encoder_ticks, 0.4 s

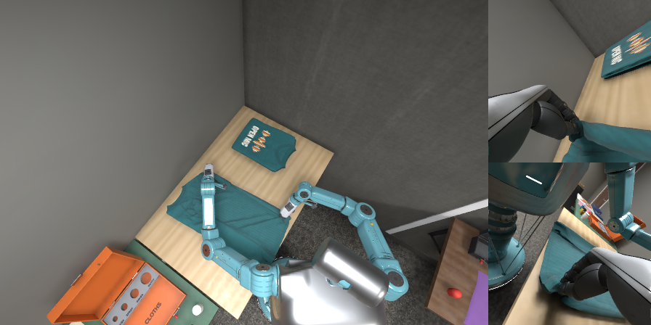R joints 80 3 -80 77 99 -75 -62, 406 99 61, 0 0 -100, -64 77 0, 0, tips 16 38 125, 22 52 126, 4 49 126. L joints 40 47 -4 81 38 -57 9, 633 519 103, 27 6 -96, -94 -20 -28, 0, tips 14 -37 125, 21 -48 125, 4 -48 125. Torso joints 238. Base. Camera 105 294 1385, 42 3 -91, 3 -100 -2
2953,2081,1140,2925,3176,1199,1346,0,16,38,125,22,52,126,4,49,126,2499,2586,1999,2967,2482,1402,2149,0,14,-37,125,21,-48,125,4,-48,125,238,0,0,2048

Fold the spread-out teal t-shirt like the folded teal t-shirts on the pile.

2950,2068,1136,2938,3172,1198,1358,0,21,83,100,18,23,110,5,34,116,2424,2628,2050,3030,2507,1378,2177,0,21,-82,99,17,-21,109,5,-33,116,238,0,0,2048
